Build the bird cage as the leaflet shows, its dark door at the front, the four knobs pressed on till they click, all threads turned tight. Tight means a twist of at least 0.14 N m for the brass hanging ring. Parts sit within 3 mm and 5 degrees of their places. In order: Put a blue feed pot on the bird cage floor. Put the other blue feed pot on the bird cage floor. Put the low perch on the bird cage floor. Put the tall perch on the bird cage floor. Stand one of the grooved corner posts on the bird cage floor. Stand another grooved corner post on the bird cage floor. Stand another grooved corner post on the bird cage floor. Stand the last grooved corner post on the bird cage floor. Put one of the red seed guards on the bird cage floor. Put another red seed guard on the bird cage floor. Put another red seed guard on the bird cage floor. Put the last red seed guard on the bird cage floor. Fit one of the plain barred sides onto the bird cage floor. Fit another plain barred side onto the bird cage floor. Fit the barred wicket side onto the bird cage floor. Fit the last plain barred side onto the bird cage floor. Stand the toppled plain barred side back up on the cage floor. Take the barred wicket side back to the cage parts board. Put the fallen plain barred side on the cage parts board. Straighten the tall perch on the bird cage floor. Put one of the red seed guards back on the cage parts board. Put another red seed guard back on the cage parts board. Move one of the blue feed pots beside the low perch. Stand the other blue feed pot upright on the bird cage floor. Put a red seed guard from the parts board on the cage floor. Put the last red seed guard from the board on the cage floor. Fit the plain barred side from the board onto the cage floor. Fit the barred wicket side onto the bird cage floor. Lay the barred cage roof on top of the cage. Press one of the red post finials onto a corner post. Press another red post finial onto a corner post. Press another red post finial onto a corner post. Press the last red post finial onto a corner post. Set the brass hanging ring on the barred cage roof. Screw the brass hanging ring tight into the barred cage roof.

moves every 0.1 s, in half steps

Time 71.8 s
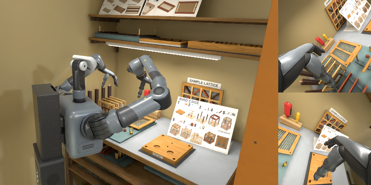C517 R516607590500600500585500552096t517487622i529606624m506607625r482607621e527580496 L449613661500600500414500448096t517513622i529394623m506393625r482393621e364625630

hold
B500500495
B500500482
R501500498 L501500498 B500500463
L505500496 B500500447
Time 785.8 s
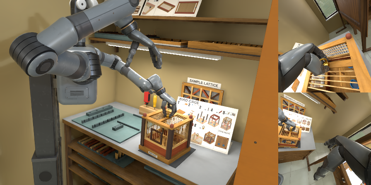C517 R503538469500600500598500521096t517487622i529606623m506607625r482607621e431524397 L549630567501600500405501531012t516469624i525439625m506441625r487460561e459565633

L500500500500512500500r500499497
L500500500502540501500
L500500500500552500500
L500498500500532500500t503473489i499515494m500511494r500499499
L500498500t501473489i499516494m500510495r500499499
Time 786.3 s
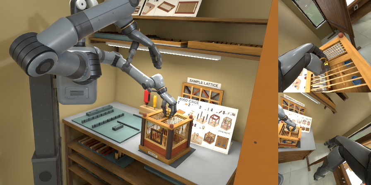C517 R503538470500600500598500521096t517487622i529606623m506607625r482607621e431524397 L549630568501600501417500555011t519468624i525439625m506442624r487458558e460559634

Lt501470487i499518493m500512494r500499499
Lt501468486i498519493r500499499
hold
Lm500513493
Lt500468486
L500496497
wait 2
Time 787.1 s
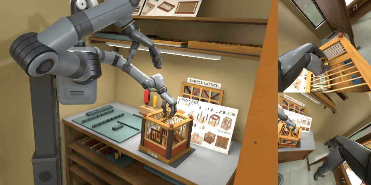C517 R503538470500600500598500521096t517487622i529606623m506607625r482607621e431524397 L549630567501600501417500555011t518468624i525439625m506442624r486457556e460559634

L498498499499522502500
L498498499499540502500e517464498
L500496500500530500500
hold
hold
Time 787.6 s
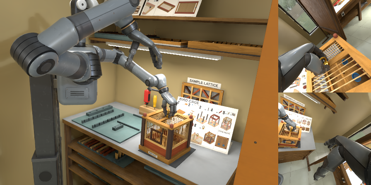C517 R503538470500600500598500521096t517487622i529606623m506607625r482607621e431524397 L550630568501600500429501570010t519467623i525438625m506442624r486457556e462555634

Lt499469486
hold
L498498499
Lt499484495i499510497m500507497
L498498499500498500500t501500500i500501500m500501500
L498498499500496500500t500501500i500499500m500499500
L500496497500494500500t500501500i500498500m500498500
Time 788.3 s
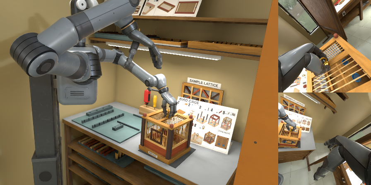C517 R503538470500600500598500521096t517487622i529606623m506607625r482607621e431524397 L549630568501600500427501569014t519470624i525437626m506441625r486457556e462555634

L500494497500492500500t499501499i500498499m500497499
L498488499500490500500t499501499i500497499m500497499
L500474500502490501500t499506500i501493500m500491500r500501504
L499462502502488501500t499508499i501493500m500489500r500503506
L498454499500488500500t499506500m500492501r500503507
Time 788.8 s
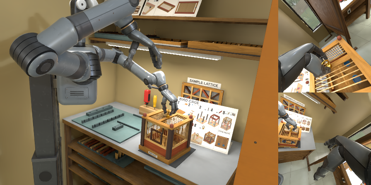C517 R503538469500600500598500521096t517487622i529606623m506607625r482607621e431524397 L549624567501600501421500562028t518476624i526430625m506432624r487459560e461554635

L498452499500490500500t499502500m500497500r500501505
L499456502500492500500r500500504
L500466500r500500503
L500478500r500500502
L500490500i500501500
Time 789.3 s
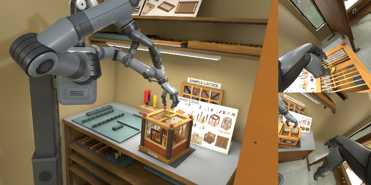C517 R503538469500600500598500521096t517487622i529606623m506607625r482607621e431524397 L549614567501600500418501557033t517478624i526428625m506429624r487460566e459550636

hold
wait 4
L500502503
hold
hold
hold
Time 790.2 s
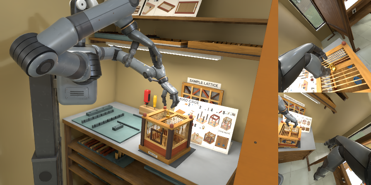C517 R503538469500600500598500521096t517487622i529606623m506607625r482607621e431524397 L549614568501600501418500557032t517478624i526429625m506429624r487460566e459549636

L499480502t500506500i501494500m500494500
L496464509500496500500t500511500i501488500m500489500
L486470529500484500500t500513500i501487500m500487500
L476490552500474500500
L470508567500468500500m500496500e444486521
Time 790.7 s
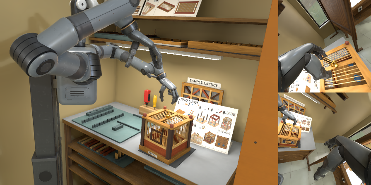C517 R503538469500600500598500521096t517487622i529606623m506607625r482607621e431524397 L547609574501600501412500547057t517490624i527416625m506416624r487460566e453546639

L468516573500466500500e444484518
Re501500498 L466518577500464500500
L463516580500464500500
L461514583500466500500
L460508585500466500500
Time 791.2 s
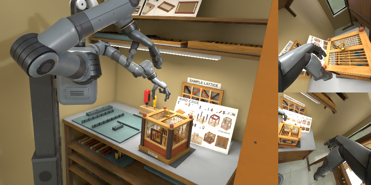C517 R503538470500600500598500521096t517487622i529606623m506607625r482607621e431524397 L537613596501600501401501516060t517492624i527415625m506415624r487460566e436541643

L457508585499466502500
L455508584499464502500
L454506578500466500500
L456502569502470501500
L465500551502476501500
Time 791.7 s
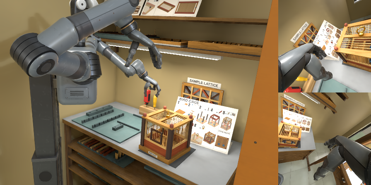C517 R503538470500600500598500521096t517487622i529606623m506607625r482607621e431524397 L524614618501600500401501483060t517492624i527415625m506415624r487460566e420532642

L477500535500484500500
L487500518
hold
hold
hold
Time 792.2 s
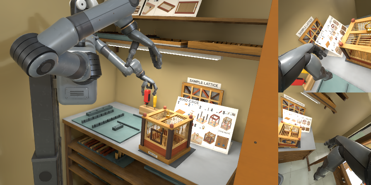C517 R503538470500600500598500521096t517487622i529606623m506607625r482607621e431524397 L521614622501600500403501476060t517492624i527415625m506415624r487460566e417529641

hold
hold
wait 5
L500500500500498500500
hold
hold
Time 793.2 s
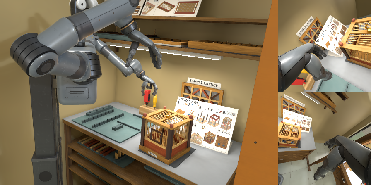C517 R503538469500600500598500521096t517487622i529606623m506607625r482607621e431524397 L521614622501600500403501476060t517492624i527415625m506415624r487460566e417529641

hold
hold
hold
hold
hold
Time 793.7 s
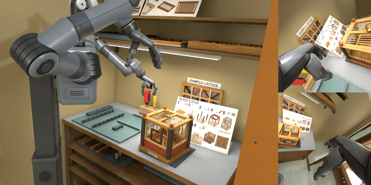C517 R503538469500600500598500521096t517487622i529606623m506607625r482607621e431524397 L521614622501600500403501476060t517492624i527415625m506415624r487460566e417529641

done
